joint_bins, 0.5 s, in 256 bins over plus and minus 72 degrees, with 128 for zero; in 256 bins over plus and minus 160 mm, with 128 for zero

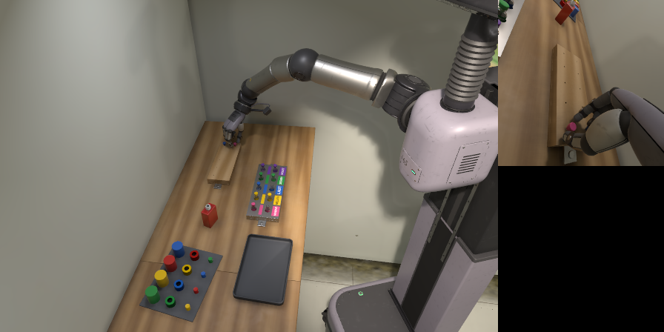R joints 107 35 -34 59 -104 62 60, 494 -479 41, 4 2 -100, 86 50 4, 9, tips 12 24 104, 13 55 106, 6 36 62, -8 34 55. Torso joints 817. Base. Camera 611 619 889, -11 -74 -66, -98 20 -6

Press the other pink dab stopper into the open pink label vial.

128 128 128 128 128 128 128 0 128 135 128 129 120 129 128 128 128 128 128 128 128 128 128 128
